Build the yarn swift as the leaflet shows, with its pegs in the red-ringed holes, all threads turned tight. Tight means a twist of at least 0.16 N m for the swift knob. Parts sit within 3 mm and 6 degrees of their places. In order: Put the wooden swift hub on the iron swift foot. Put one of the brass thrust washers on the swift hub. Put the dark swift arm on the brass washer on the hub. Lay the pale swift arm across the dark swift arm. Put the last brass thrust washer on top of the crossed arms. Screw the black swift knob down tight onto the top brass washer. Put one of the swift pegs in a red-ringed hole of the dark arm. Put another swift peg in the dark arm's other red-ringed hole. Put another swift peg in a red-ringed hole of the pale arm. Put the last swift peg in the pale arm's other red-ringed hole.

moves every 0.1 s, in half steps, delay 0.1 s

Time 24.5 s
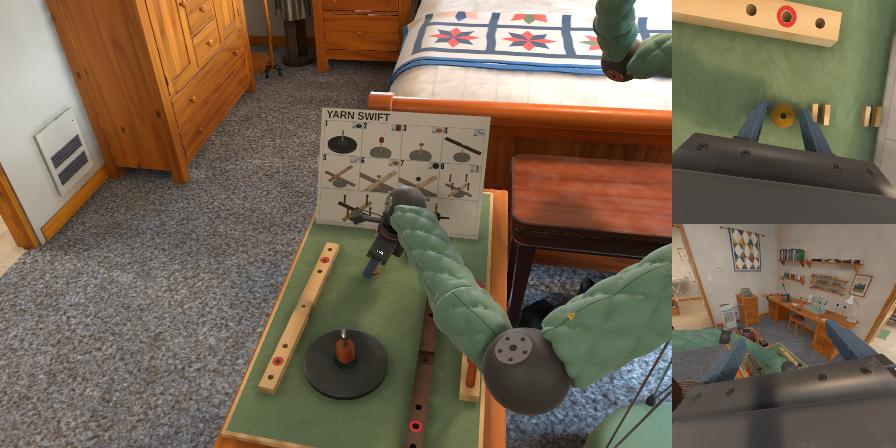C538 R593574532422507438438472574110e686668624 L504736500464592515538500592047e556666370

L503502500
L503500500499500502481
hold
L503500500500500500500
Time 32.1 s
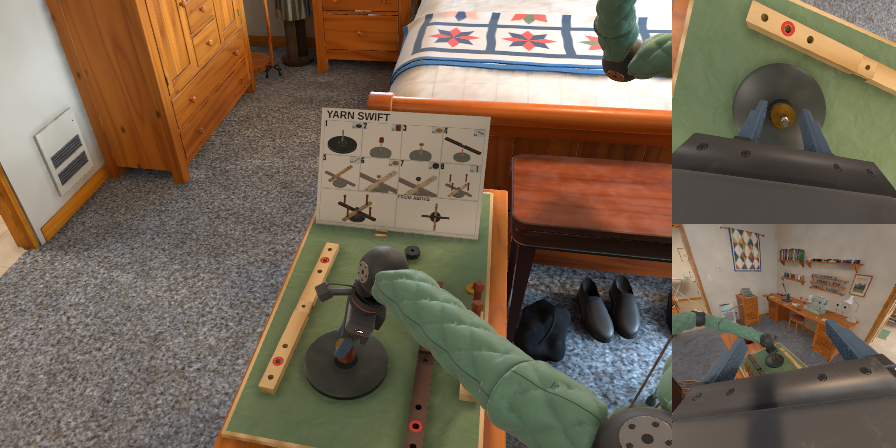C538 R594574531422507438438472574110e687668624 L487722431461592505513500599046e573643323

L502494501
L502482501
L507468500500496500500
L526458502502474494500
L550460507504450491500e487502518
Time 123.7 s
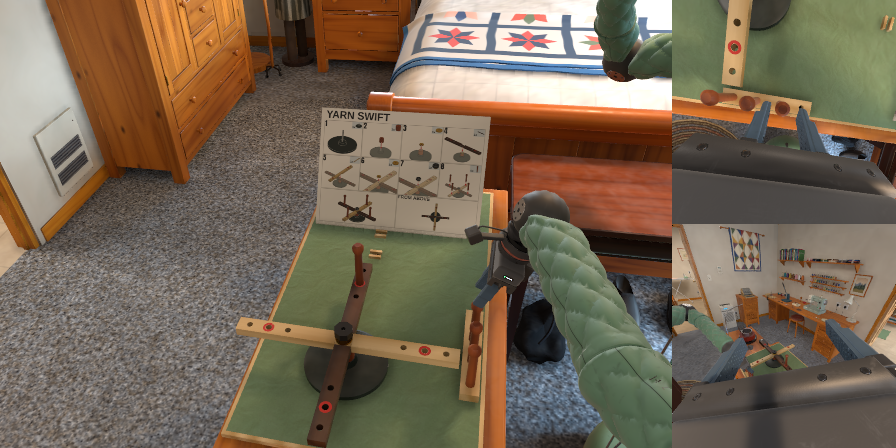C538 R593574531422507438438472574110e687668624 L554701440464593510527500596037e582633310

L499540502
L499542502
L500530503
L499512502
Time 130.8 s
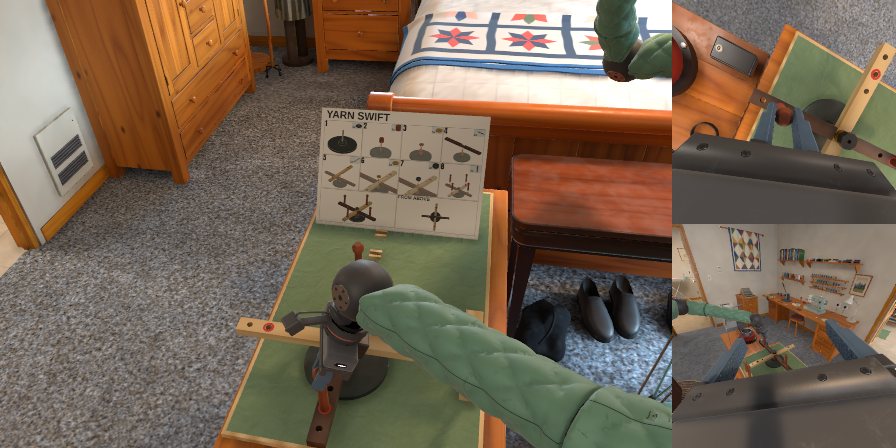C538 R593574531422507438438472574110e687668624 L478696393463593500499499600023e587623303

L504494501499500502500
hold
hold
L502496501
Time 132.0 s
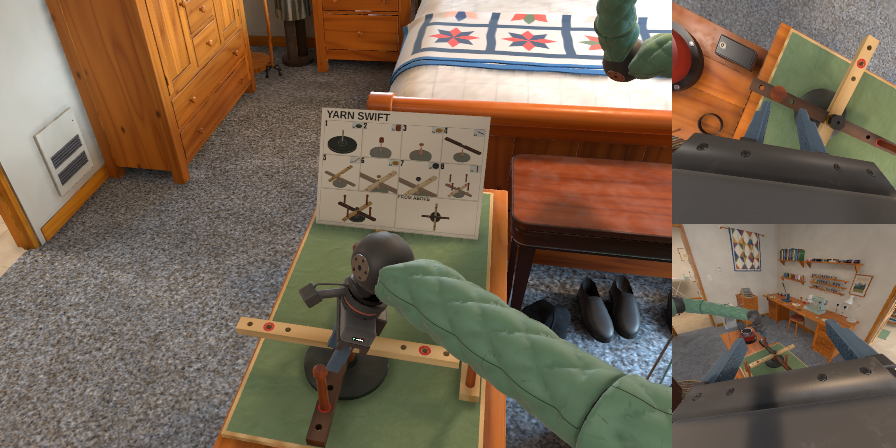C538 R593574531422507438438472574110e687668624 L488686397462593501502500600037e590620301

L603504546500508500500
L602512547500506500500
L604518548500506500500
L601520546500506500500
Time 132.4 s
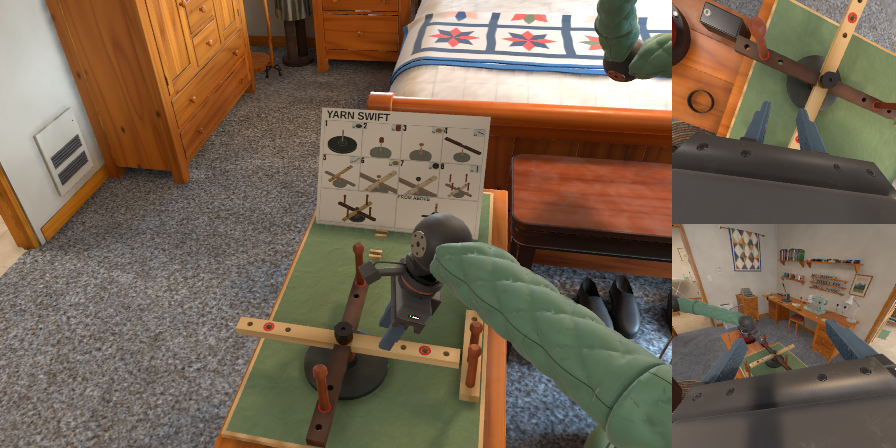C538 R594574531422507438438472574110e687668624 L509688407462592502506500600037e593617298

L602522544502506501500
L603522546502506501500
L602522547500506500500
L601526546500506500500
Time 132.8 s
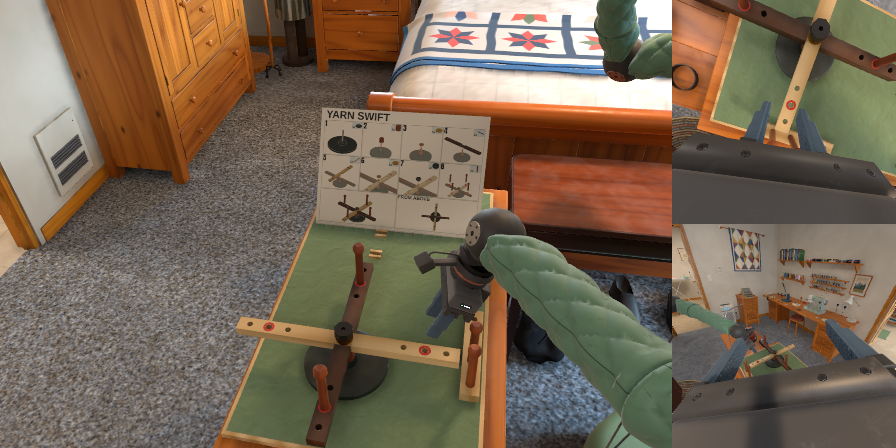C538 R593574531422507438438472574110e687668624 L531693417461592504511500599037e594618297

L585524540500506500500e480524517
L573522533500506500500
L552516524
L535514514
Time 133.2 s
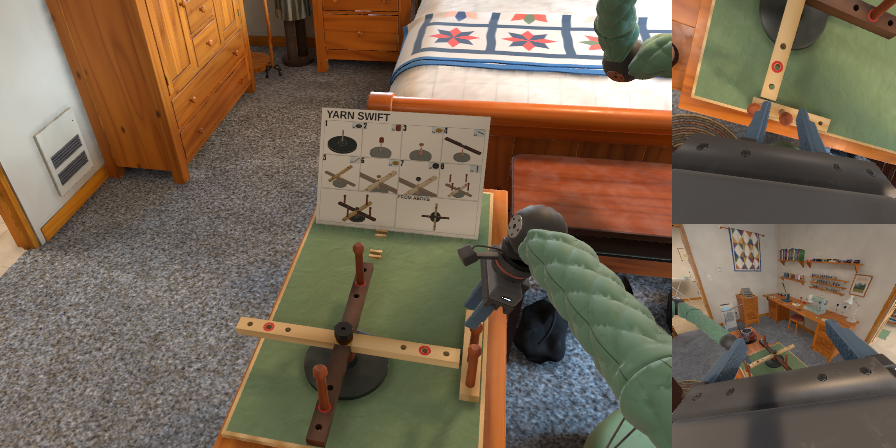C538 R593574532422507438438472574110e687668624 L548698425461592506515500599037e591622300

L520508507
L512504504501502498500
hold
hold
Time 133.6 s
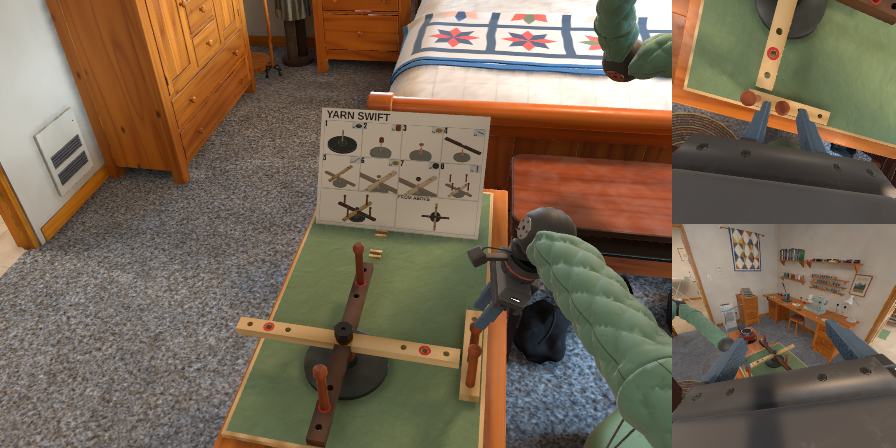C538 R593574531422507438438472574110e687668624 L551701427461592507516500599037e590624301

hold
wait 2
L500514500
L497530500499500502500
L496542502
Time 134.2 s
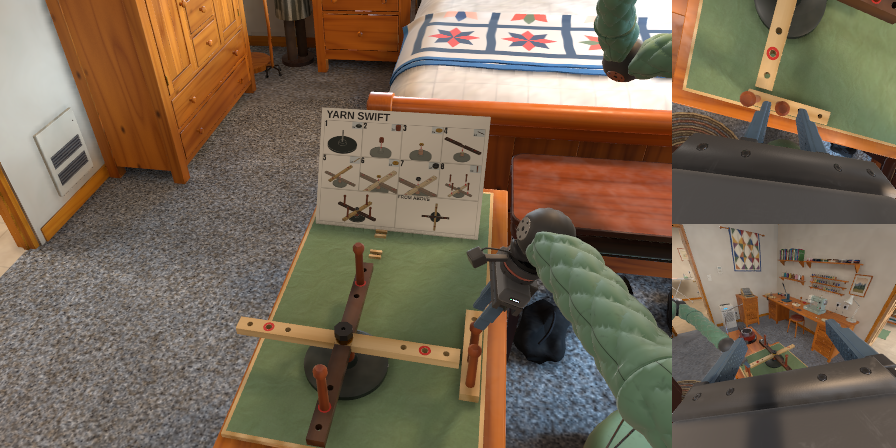C538 R593574531422507438438472574110e687668624 L551702427462592507516499599037e590624301

L496540502
L497530500
L500516500
hold
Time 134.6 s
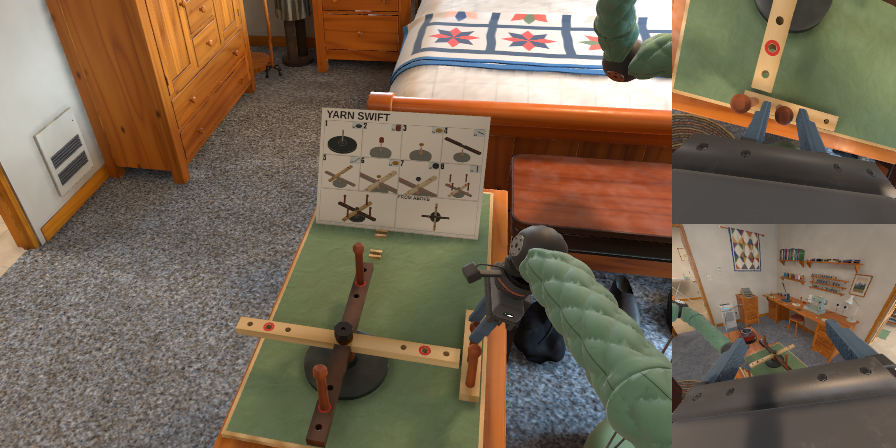C538 R593574531422507438438472574110e687668624 L549711427461592506516500599037e589628303

hold
L503496502500500500473
hold
hold
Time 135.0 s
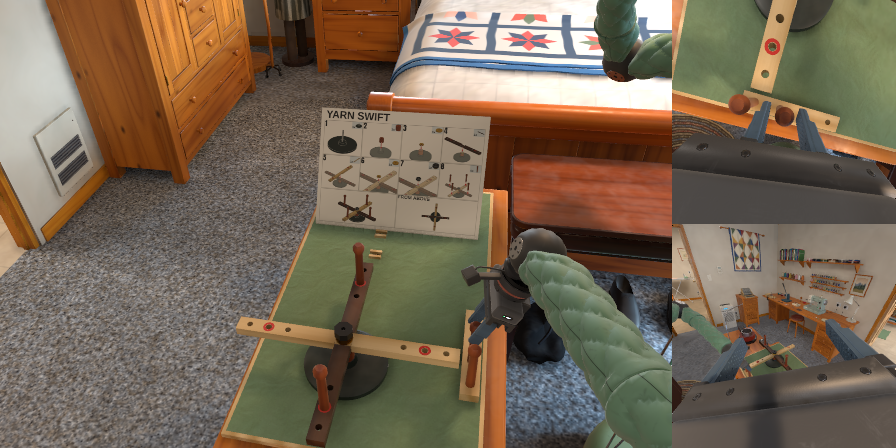C538 R594574531422507438438472574110e687668624 L549711427461592506516500599037e589629303

hold
hold
hold
L503480500
L499460502
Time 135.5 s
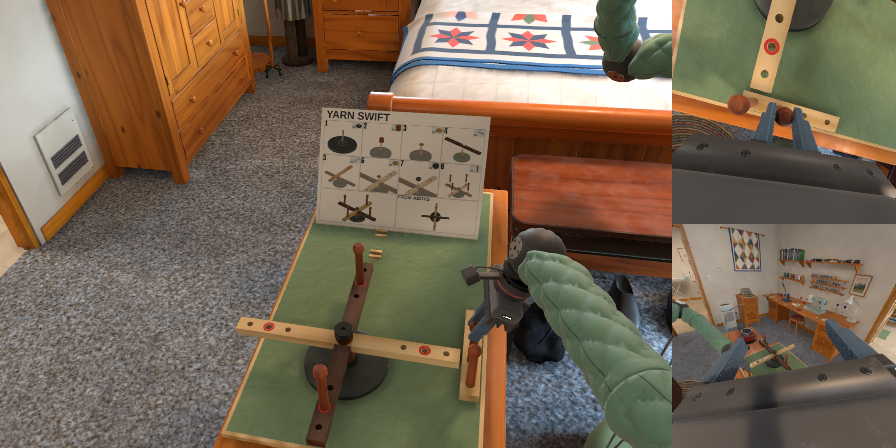C538 R593574531422507438438472574110e687668624 L549711427461592506516500599023e589629303

L477446510
L450440523
L427448533
L411458538
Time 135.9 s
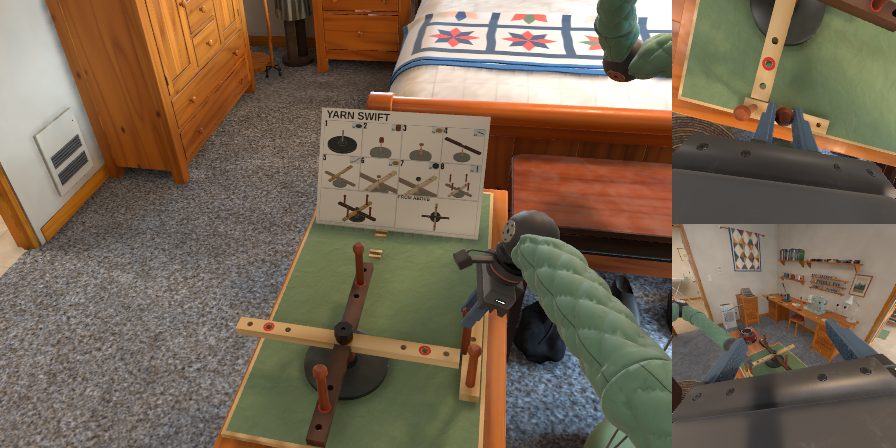C538 R594573531422507438438472574110e687668624 L544702429461592506516500599023e587627304

L405470539499498502500e452528554
L403472539
L404472538
L404474530
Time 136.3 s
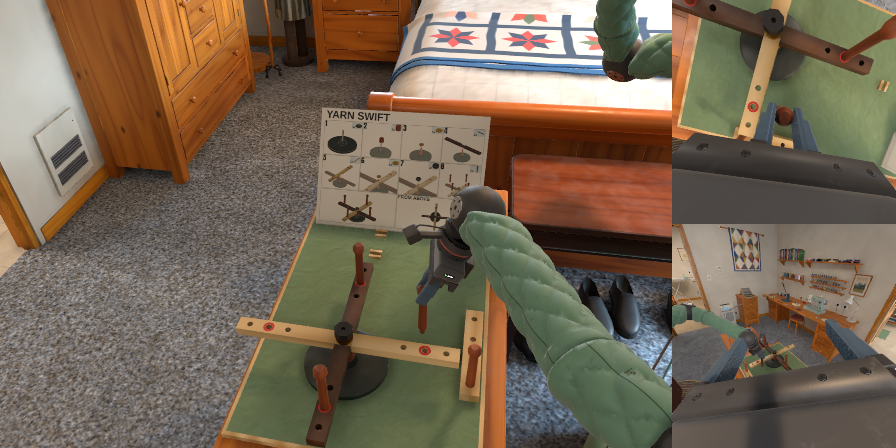C538 R593574532422507438438472574110e687668624 L523695437462592505515501599023e578632313

L400472522
L397474517
L397474510
L399474504e465508549
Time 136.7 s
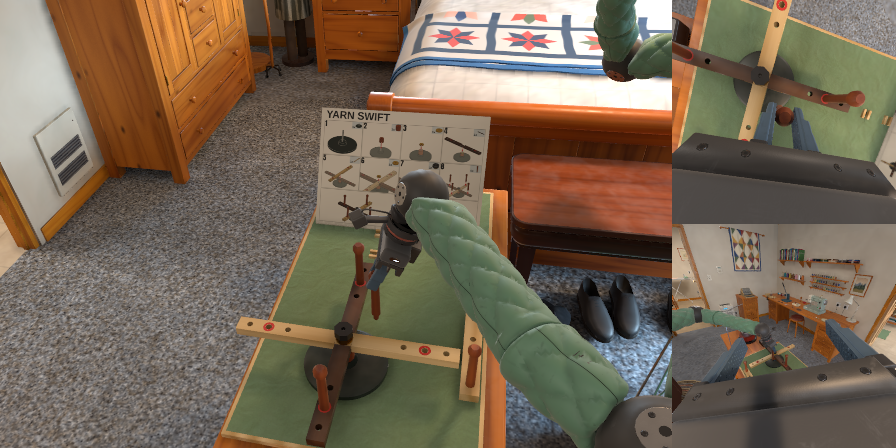C538 R593574531422507438438472574110e687668624 L500690442462592505515500599023e571636323

L394472498e467504547
L396474492
L398480488
L400484487
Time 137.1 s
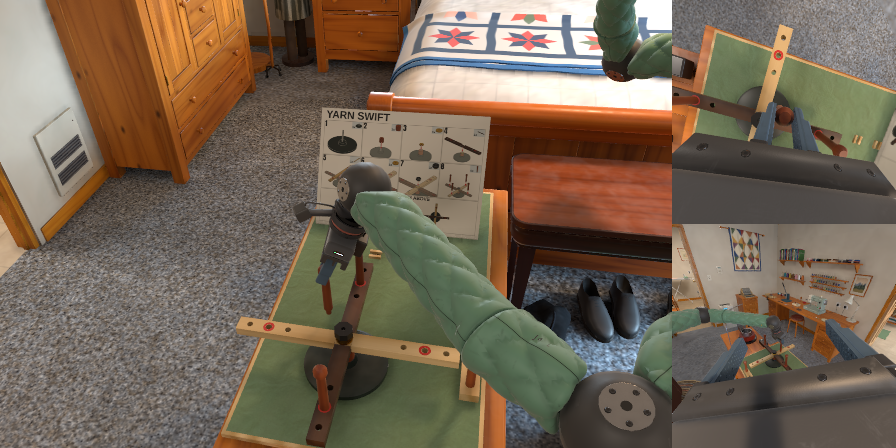C538 R593574531422507438438472574110e687668624 L477685442462592505515500599023e565637331

L413498489
L430510490
L456516495
L481516496
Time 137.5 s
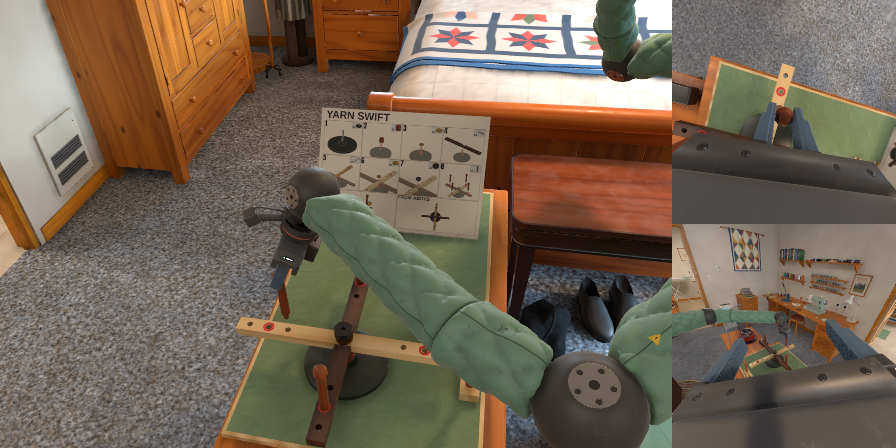C538 R593574531422507438438472574110e687668624 L458685439462592506515500599023e560638338

L497514500500498500500
L502506501
L504502501
hold
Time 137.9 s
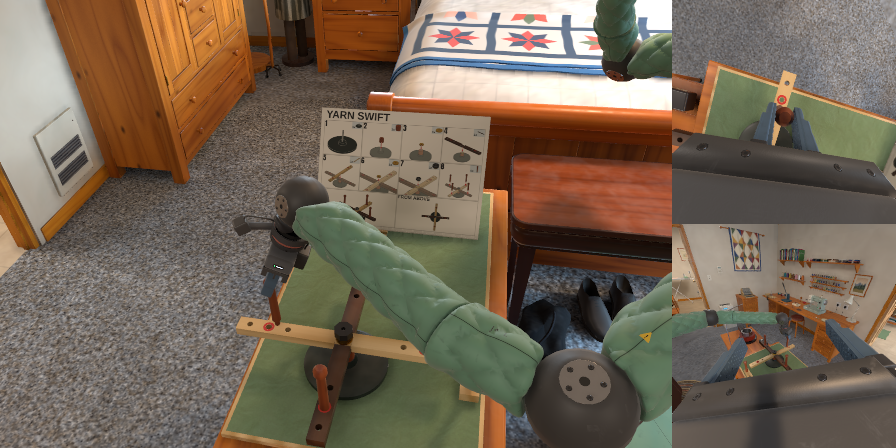C538 R594574531422507438438472574110e687668624 L455689439462592505514500599023e560640340

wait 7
L503494500
hold
hold
hold
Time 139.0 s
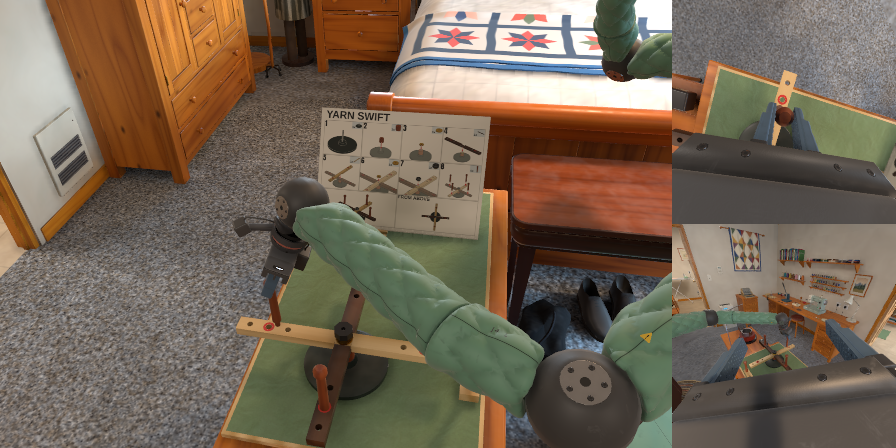C538 R593574531422507438438472574110e687668624 L455689439462592505514500599023e560640340

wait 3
L494498505
L482502507502500501500
L480506507
L485506506500500503500
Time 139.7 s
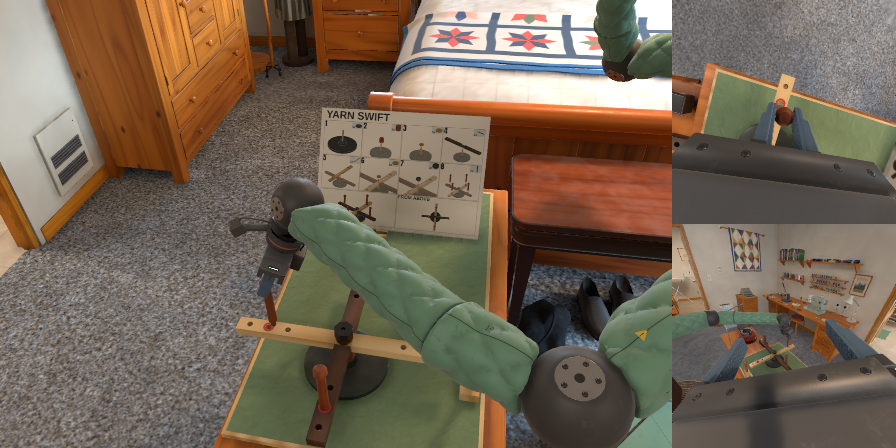C538 R593574531422507438438472574110e687668624 L452690439461592506514500599023e559640342

L494508505500502503500
L499508502
L500510500500500497500
L498510503499500492500
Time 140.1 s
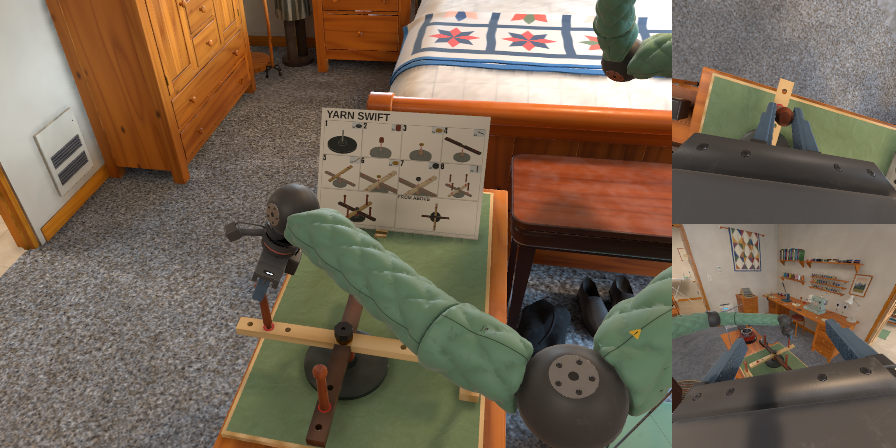C538 R593574531422507438438472574110e687668624 L450693440461592506515500599023e559641343

L495512504497500490500
L496510502497500490500
L499506502
hold
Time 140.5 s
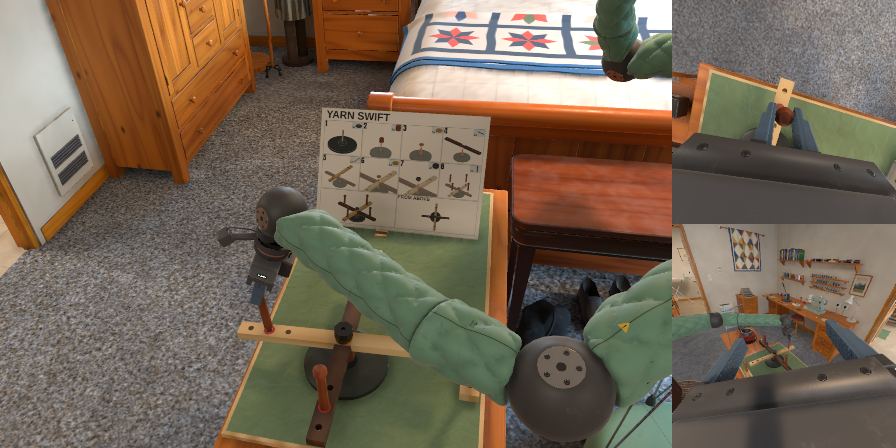C538 R593574532422507438438472574110e687668624 L448696441467594505515500599023e557643347

hold
hold
L504502501
L504508501
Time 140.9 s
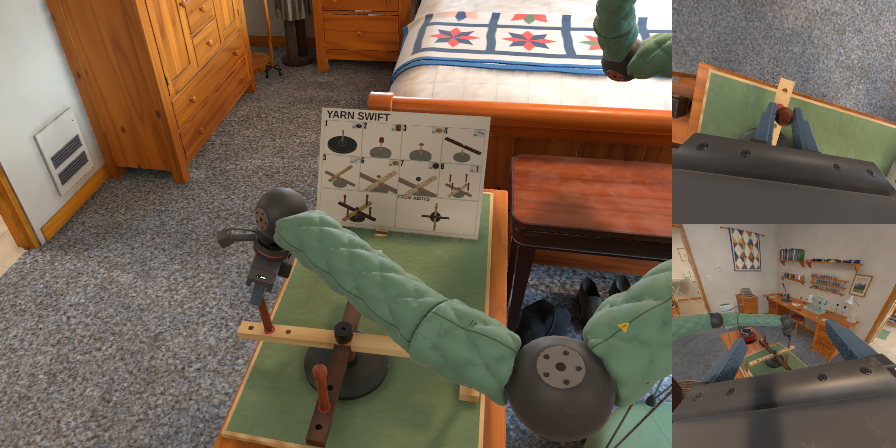C538 R594574531422507438438472574110e687668624 L448696440467594505515500599023e557643347

L504512501
L504510501
L503506500
L503504500
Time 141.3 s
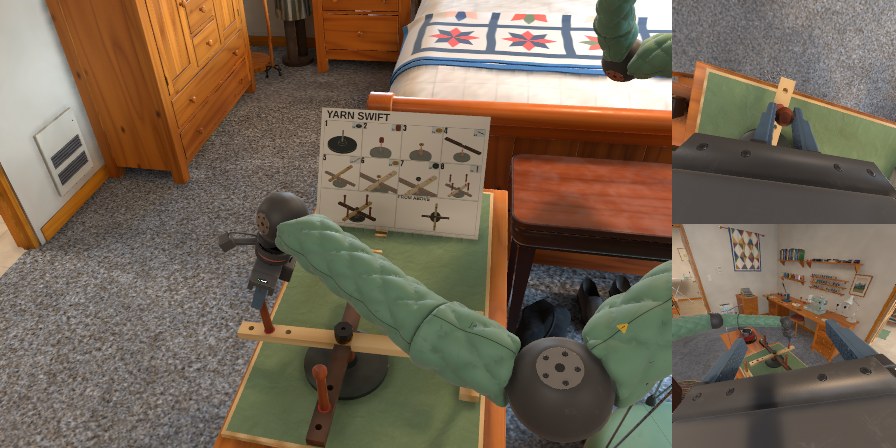C538 R593574531422507438438472574110e687668624 L448699441467594505515500599023e557644348

hold
hold
hold
L506494499500500503500
L510484497502500507500
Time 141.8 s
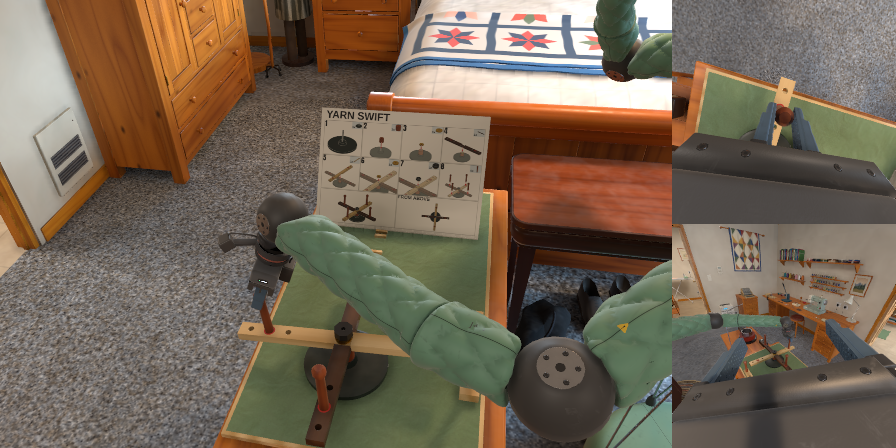C538 R593574531422507438438472574110e687668624 L448699441467594505515500599023e557644348

L511480496503500510500
L510480497503500510514
L508484499
hold
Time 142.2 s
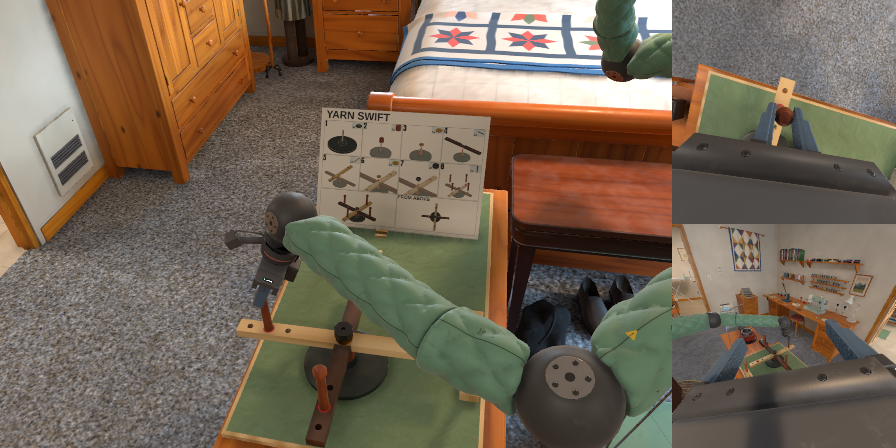C538 R593574531422507438438472574110e687668624 L450696440461592507515499599031e559643344

L503496502499500502500
hold
hold
L503494500
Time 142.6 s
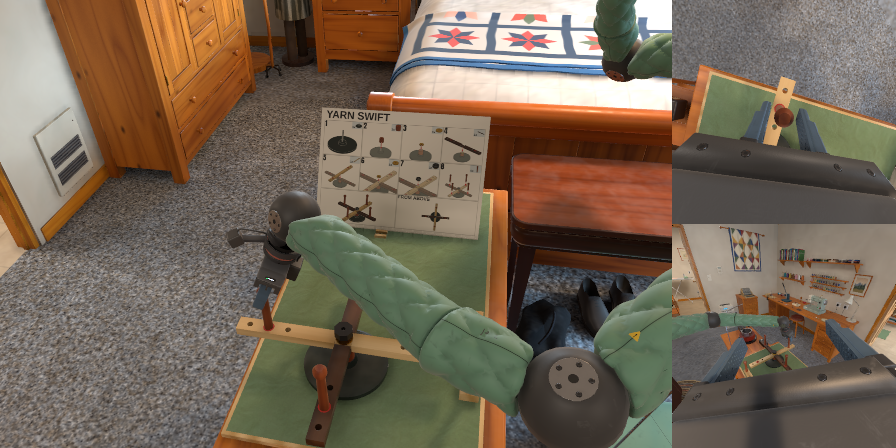C538 R593574532422507438438472574110e687668624 L450696440460592506515500599037e559643343

hold
hold
L506480499
L512466497e492488507
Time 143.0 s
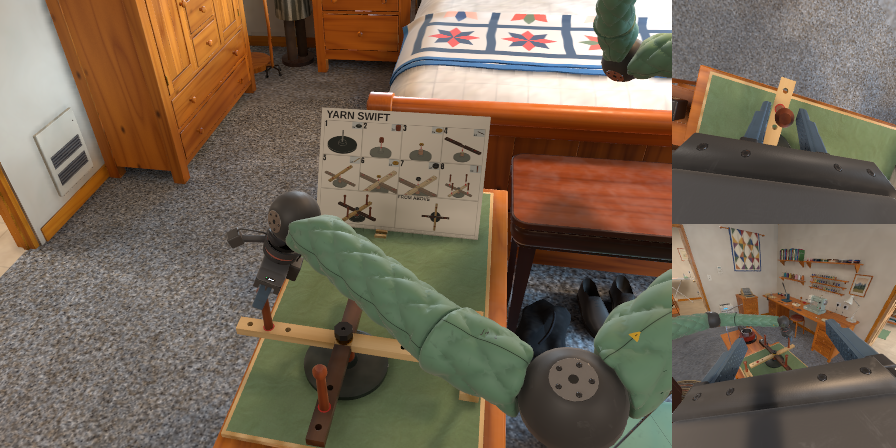C538 R593574531422507438438472574110e687668624 L450696440460592506515500599037e559643343

L541464489500498500500
L574474481
L595486474500498497500
L605494471500496497500
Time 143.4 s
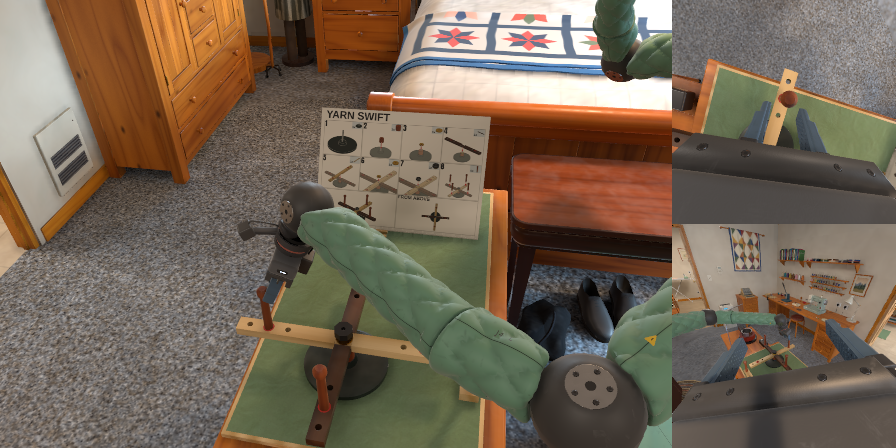C538 R593574532422507438438472574110e687668624 L458690438460592506514500599037e562639336

L605500471500496497500
L605506471
L606508472500498497500
L608508474500496497500
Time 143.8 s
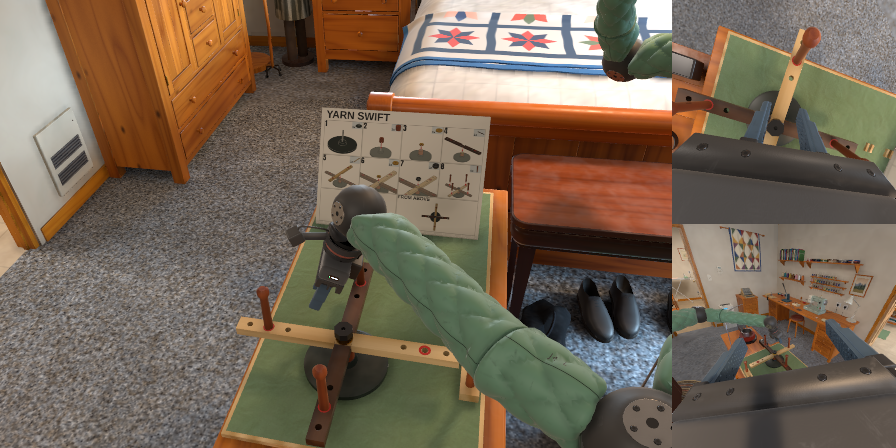C538 R594574531422507438438472574110e687668624 L480690432461592505512500599037e571635322

L606508472500496497500
L607510471
L607512471500498497500e534472458
L606512472500496497500
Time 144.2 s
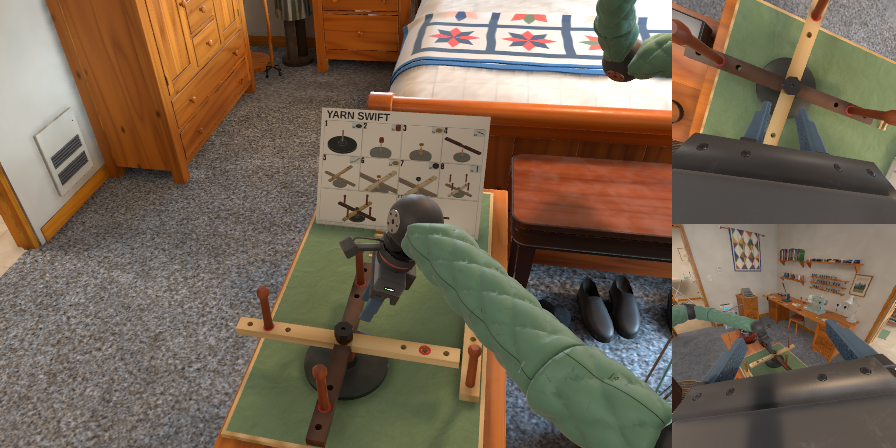C538 R593574531422507438438472574110e687668624 L502693426462592504510500600037e580630311

L603510473500496497500
L603512473500498497500
L603514473500498497500
L601514473500498497500
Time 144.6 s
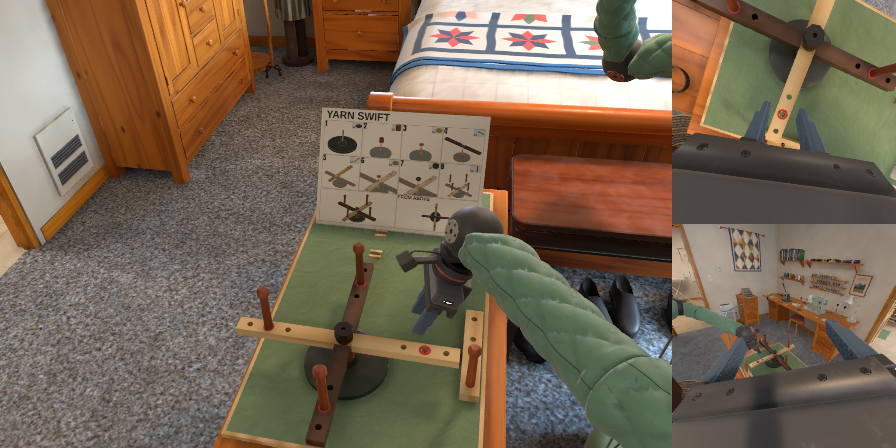C538 R593574531422507438438472574110e687668624 L525696420463593503507500600037e589623301

L588514476500498497500
L572512481500498497500
L550510487
L532508491
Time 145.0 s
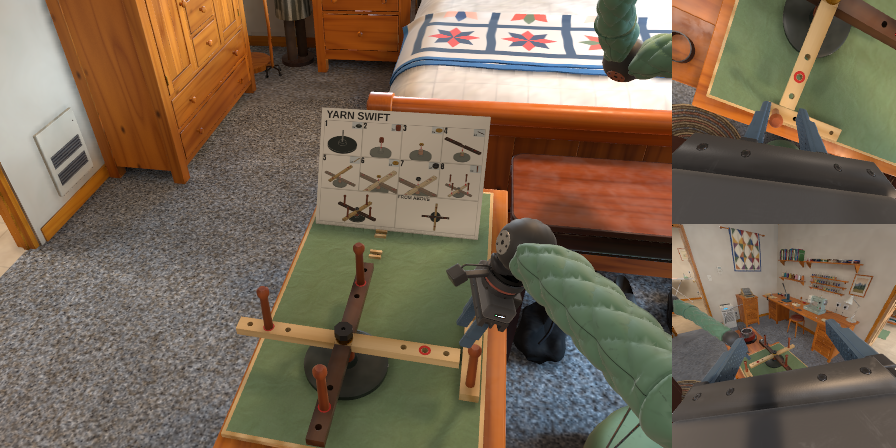C538 R594573531422507438438472574110e687668624 L543699415464593502506500600037e596617296

L518506496
L511504498
hold
L504498501500498500500
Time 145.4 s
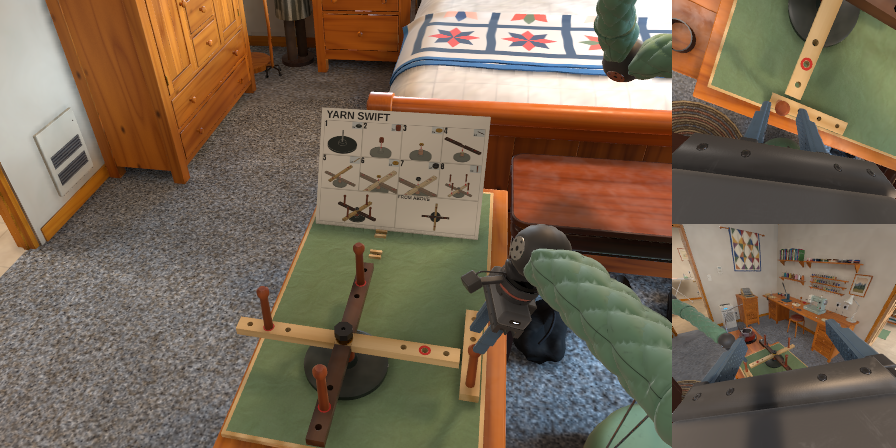C538 R593574531422507438438472574110e687668624 L548701413465594502506500600037e598615294

hold
L502496501
hold
hold
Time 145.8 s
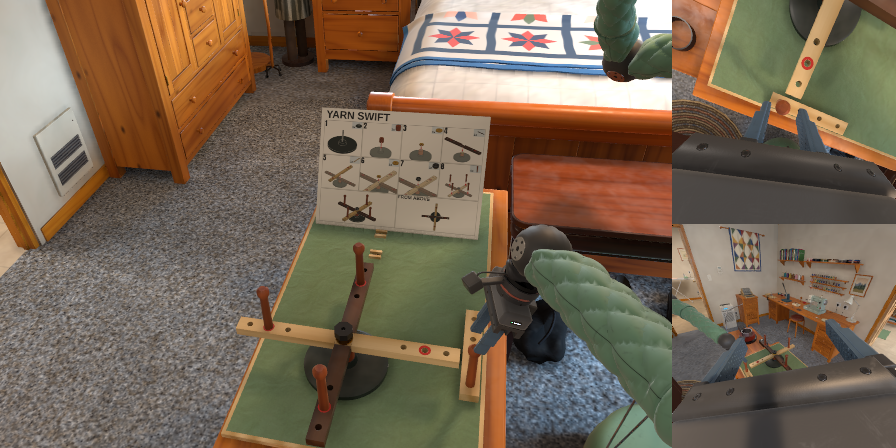C538 R593574531422507438438472574110e687668624 L548701413465594502505500600037e598616295

hold
L502512501
L499528502
L497538500498500499500
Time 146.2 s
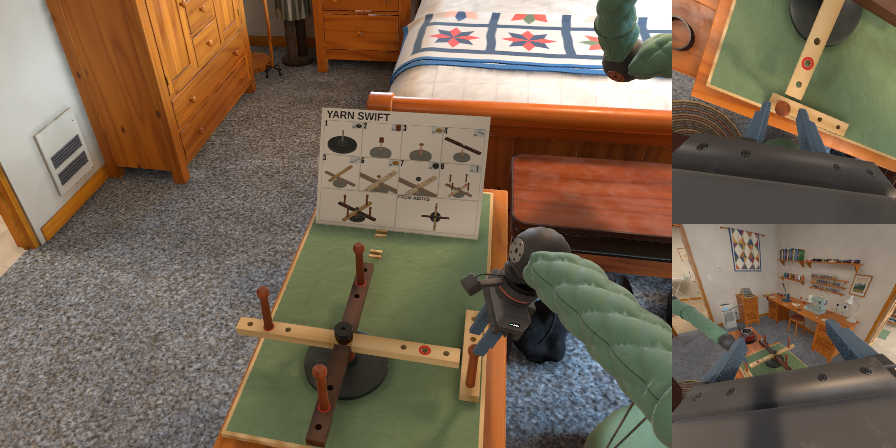C538 R594574531422507438438472574110e687668624 L548703413465594502505500600037e597616295

L496538499
L497528500
L502514501
L502502501
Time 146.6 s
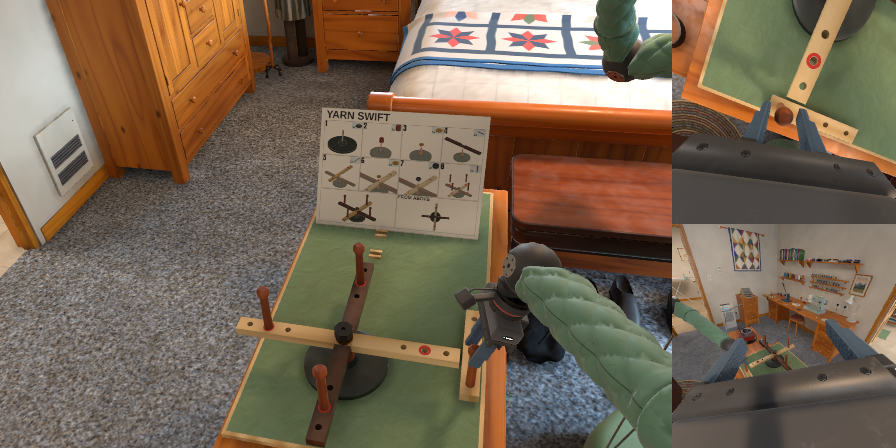C538 R593574531422507438438472574110e687668624 L546711413466594501505500600037e595620296

hold
L503496500500500500473
hold
hold
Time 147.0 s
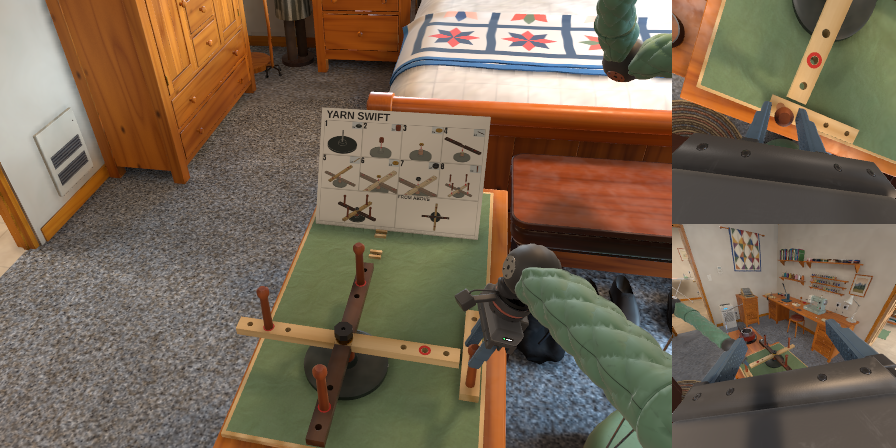C538 R594574531422507438438472574110e687668624 L546711413466594501505500600025e595620297

hold
hold
hold
L503482502
L503462502
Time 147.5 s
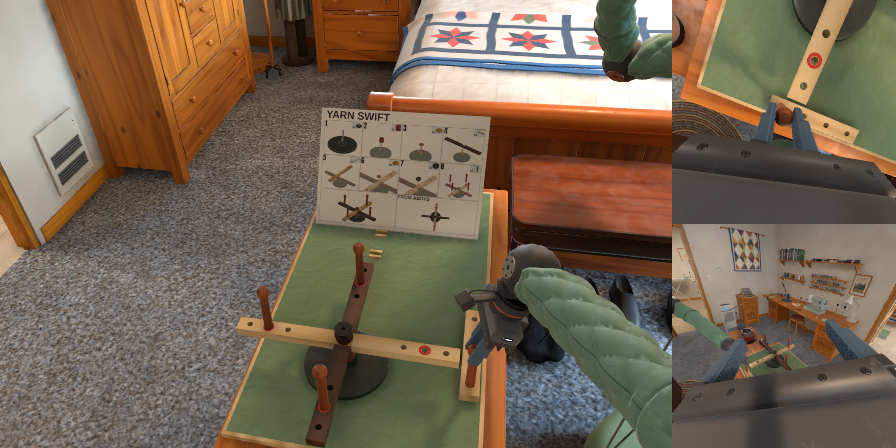C538 R593574531422507438438472574110e687668624 L546711413466594501505500600023e595620296

L502438501500502500500
L502420501
L495406504500502500500
L487404510500504500500
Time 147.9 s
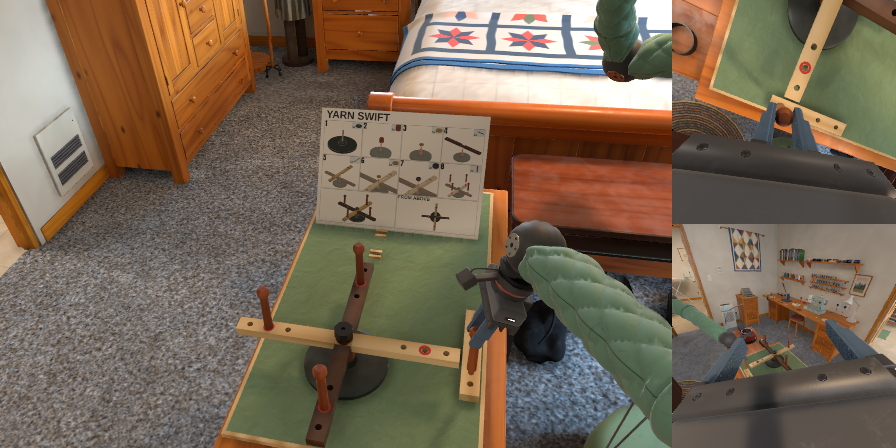C538 R593574531422507438438472574110e687668624 L546697414466594502506500600023e597616295

L467420520
L448448529500502500500
L443484532500502500500
L451512528e458536536
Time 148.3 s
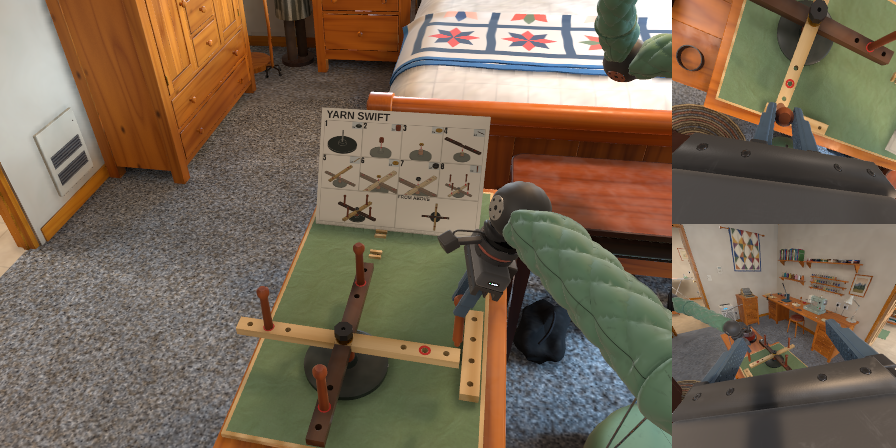C538 R594574532422507438438472574110e687668624 L537683418466594503508500600023e595616297

L470520520499502502500
L487512510
L498508503
L502504501
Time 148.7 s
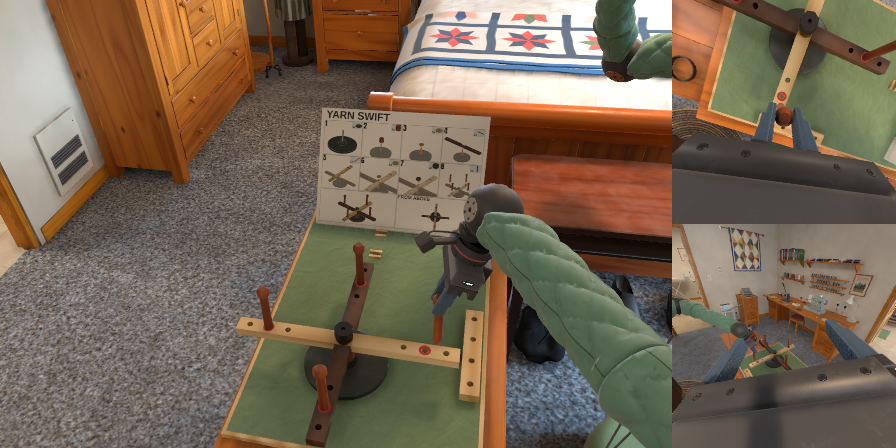C538 R593574531422507438438472574110e687668624 L530687422466594502509501600023e589621301

hold
hold
L502498501
hold
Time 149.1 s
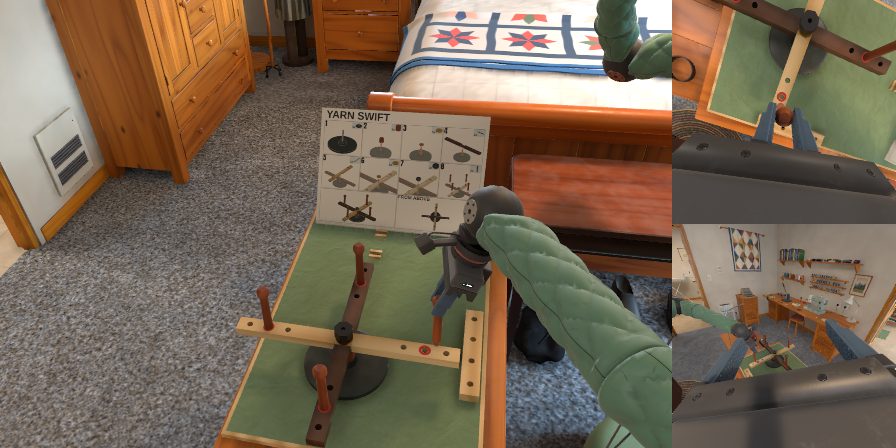C538 R594574531422507438438472574110e687668624 L530688422466594502509501600023e589621301

hold
hold
hold
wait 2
L492502501
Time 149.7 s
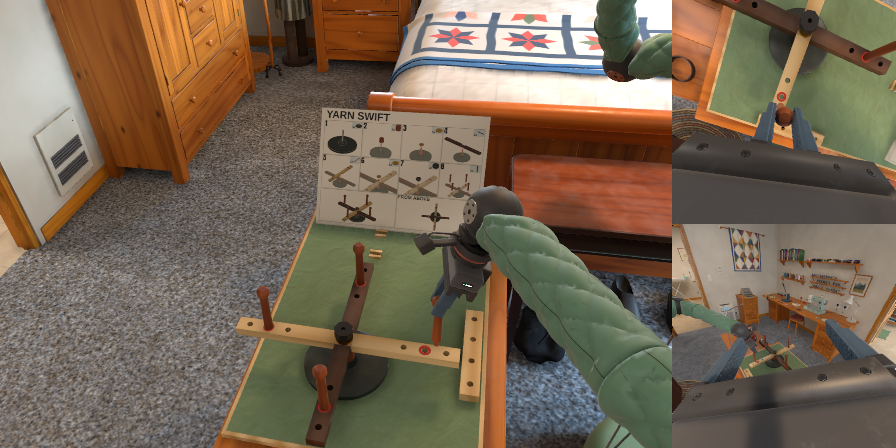C538 R593574531422507438438472574110e687668624 L530688422466594502509501600023e589621301

L483508502
L480512503
L484510501
L492510501
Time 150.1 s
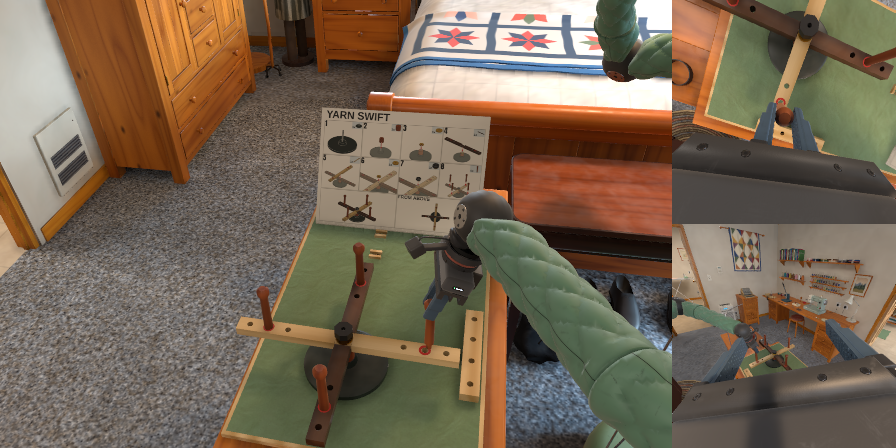C538 R593574531422507438438472574110e687668624 L526691422466594502509501600023e588623302

L500508500502500501500
L506510499501500506500
L510512497501500508500
L511512498503500510500
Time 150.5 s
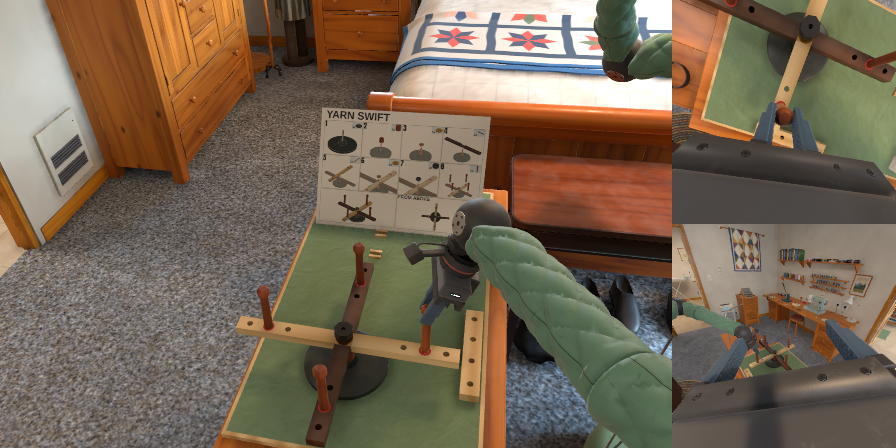C538 R593574531422507438438472574110e687668624 L526694422463593503509500600023e588623303

L511510498504500508500
L507506500502500504500
hold
hold
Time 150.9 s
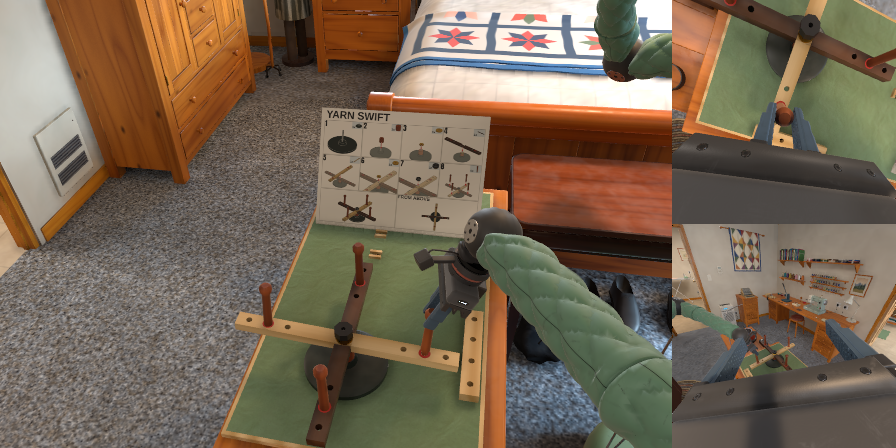C538 R594574531422507438438472574110e687668624 L527696422459591505509499600023e590623301

L504498501
L504498501
L504504501
L503510500
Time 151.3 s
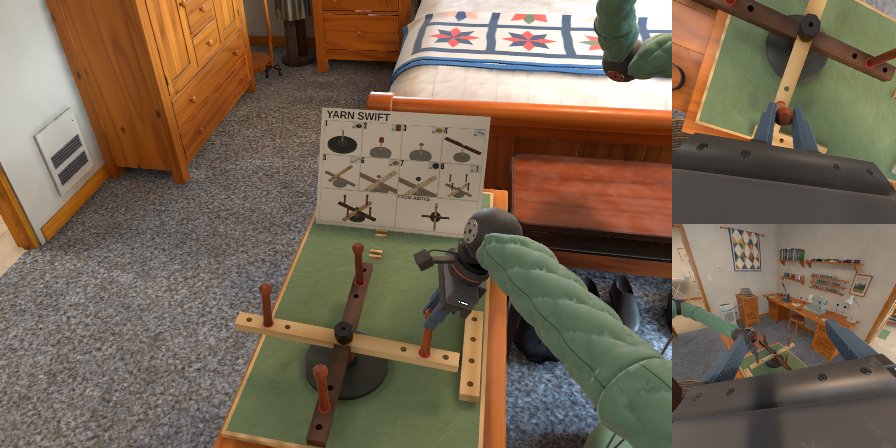C538 R593574531422507438438472574110e687668624 L527696422459591505509499600023e590623301

L502512501
L502510501
L502508501
L503504500
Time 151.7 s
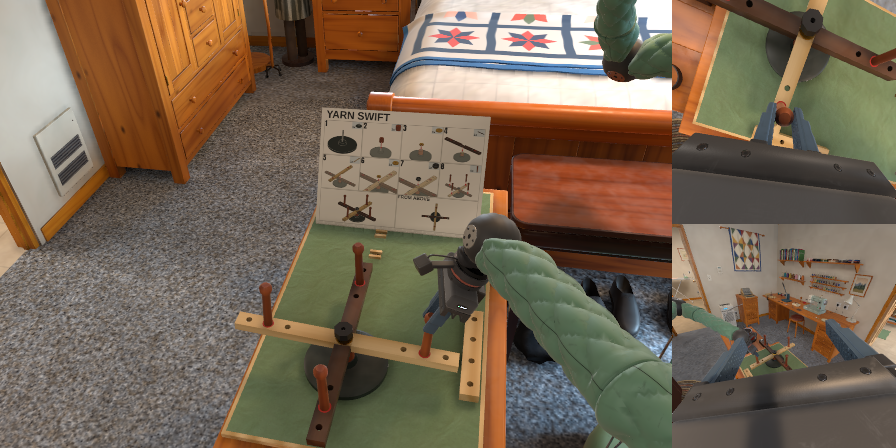C538 R593574531422507438438472574110e687668624 L527699422459591505509499600023e589624302

hold
L502502501
hold
L502502501500500500500
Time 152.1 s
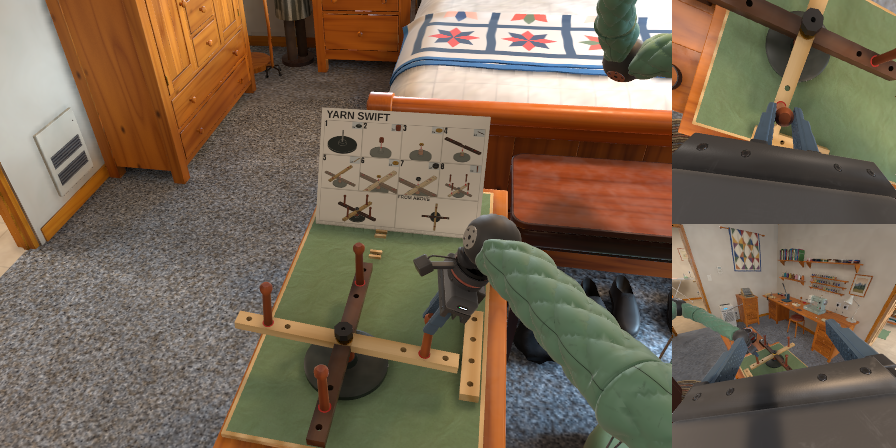C538 R594574531422507438438472574110e687668624 L527699422459591504509499600023e589624302

hold
hold
L500492500498500496500
L497484500499500492500
L494482501499500492500
